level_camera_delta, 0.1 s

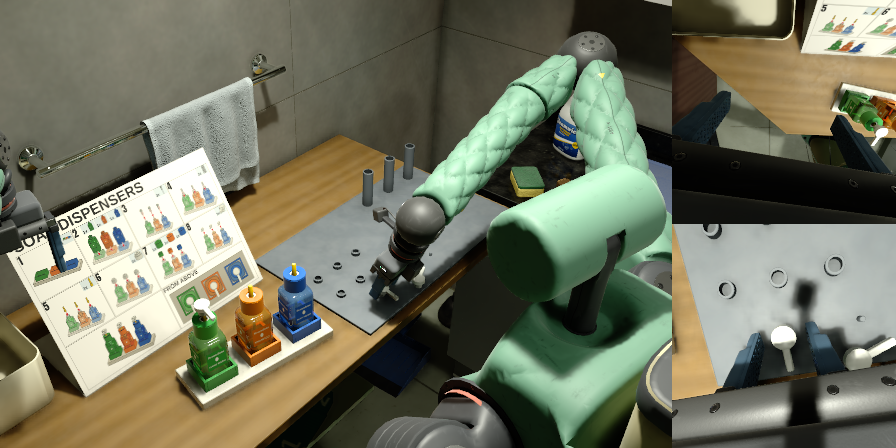R 90 921 1045, -27 94 23, 65 0 76, 46. L -455 639 742, 0 100 0, 80 0 61, 110. Camera 1776, 0 59 81, 100 1 0

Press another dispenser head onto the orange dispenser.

R500504499500500500500 L500500499500500500500
